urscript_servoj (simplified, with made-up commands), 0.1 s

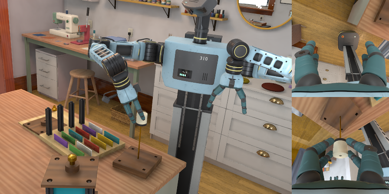R joints 99 44 -94 84 -59 87 12, 494 -150 218, -20 39 -90, -89 -46 0, 26, tips 19 -22 131, 19 21 131, -19 24 132, -19 -24 132. L joints 101 53 -76 122 -72 105 -18, 370 169 277, 0 0 -100, 0 -100 0, 112, tips 19 66 131, 19 -66 131, -19 -66 131, -19 66 131. Torso joints 724. Base. Camera 1513 147 712, -90 -24 -36, -28 96 8
right: servoj([1.7234, 0.7766, -1.6470, 1.4707, -1.0244, 1.5118, 0.2094])
right: rq_move(195)
right: set_thumb([0.019, -0.022, 0.131])
right: set_index([0.019, 0.021, 0.131])
right: set_middle([-0.019, 0.024, 0.132])
right: set_ring([-0.019, -0.024, 0.132])
left: servoj([1.7550, 0.9269, -1.3339, 2.1353, -1.2646, 1.8307, -0.3090])
left: rq_move(0)
left: set_thumb([0.019, 0.066, 0.131])
left: set_index([0.019, -0.066, 0.131])
left: set_middle([-0.019, -0.066, 0.131])
left: set_ring([-0.019, 0.066, 0.131])
set_torso([0.724])
set_base([0.000, 0.000, 0.0000])

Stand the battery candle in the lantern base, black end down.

right: servoj([1.6652, 0.7822, -1.6668, 1.4827, -1.0581, 1.4512, 0.1855])
right: set_thumb([0.019, -0.022, 0.132])
right: set_middle([-0.019, -0.013, 0.115])
right: set_ring([-0.019, 0.013, 0.114])
